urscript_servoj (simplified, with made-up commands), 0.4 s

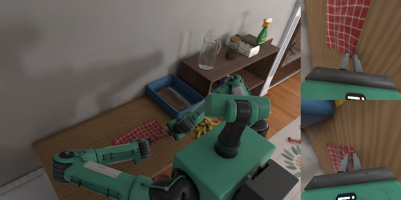R joints 81 46 -113 131 30 -75 10, 494 -172 33, 56 1 -83, -83 0 -56, 15. L joints 85 32 -115 126 35 -78 18, 504 102 32, 56 0 -83, -83 0 -56, 15. Torso joints 656. Base. Camera -177 554 1158, 57 -49 -66, -62 -78 4
right: servoj([1.4170, 0.8039, -1.9681, 2.2875, 0.5216, -1.3120, 0.1679])
right: rq_move(221)
left: servoj([1.4836, 0.5629, -2.0123, 2.1993, 0.6067, -1.3652, 0.3130])
left: rq_move(221)
set_torso([0.656])
set_base([0.000, 0.000, 0.0000])

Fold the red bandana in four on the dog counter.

right: servoj([1.5414, 0.8101, -1.9274, 2.2593, 0.8760, -1.2797, -0.0518])
right: rq_move(207)
left: servoj([1.5411, 0.5625, -1.9146, 2.1767, 0.9208, -1.3520, 0.2987])
left: rq_move(207)
set_torso([0.655])
set_base([0.000, 0.000, 0.0001])
